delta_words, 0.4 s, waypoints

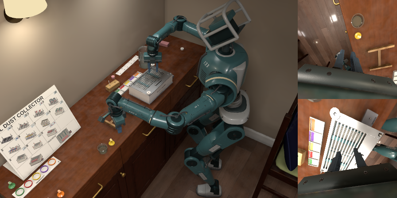R -16 1234 1539, 0 100 -5, 100 0 -4, 37. L -198 1206 1029, 0 100 0, -44 0 90, 20. Base. Camera 1359, -2 70 72, 100 4 0

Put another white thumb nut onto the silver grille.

R right 21 down 10 away 127 tipnear 2 cw 28 tipleft 1 L right 0 tipaway 0
